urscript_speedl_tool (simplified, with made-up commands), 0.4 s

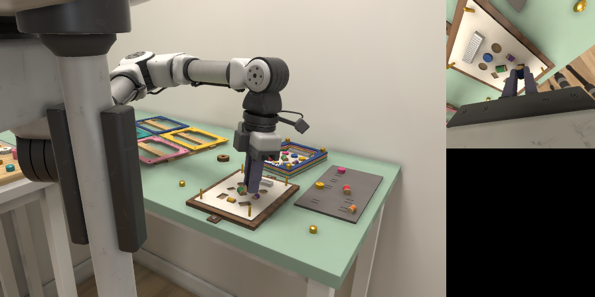R 61 317 644, -9 100 -3, 32 0 -95, 15. Base. Camera 371, 0 35 94, 100 -1 0

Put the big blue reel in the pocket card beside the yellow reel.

speedl(in_tool([-0.016, -0.001, 0.024, 0.01, -0.01, 0.08]), a=5)
rq_move(235)
set_base([0.000, 0.000, 0.000])
